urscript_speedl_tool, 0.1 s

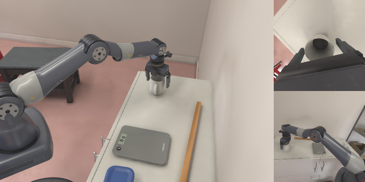R 129 696 1054, 10 98 15, 83 0 -55, 110. Camera 764, 1 58 81, 100 -2 0

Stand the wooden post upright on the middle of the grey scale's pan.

speedl(in_tool([-0.006, 0.026, -0.192, 0.00, 0.00, 0.00]), a=5)
rq_move(0)
